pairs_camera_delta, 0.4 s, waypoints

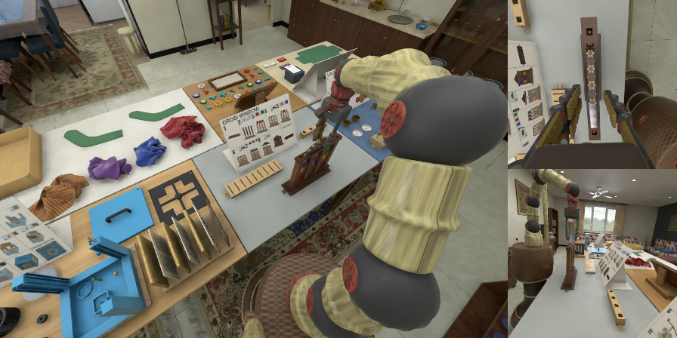R 286 -123 798, 0 59 81, 55 68 -49, 40. Base. Camera 877, 0 -58 -81

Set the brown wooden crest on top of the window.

position x=+21 y=-41 z=-51 rotation rx=+0.1 ry=+0.0 rz=+0.0 | base forward=+0 left=+0 turn_left=+0.0
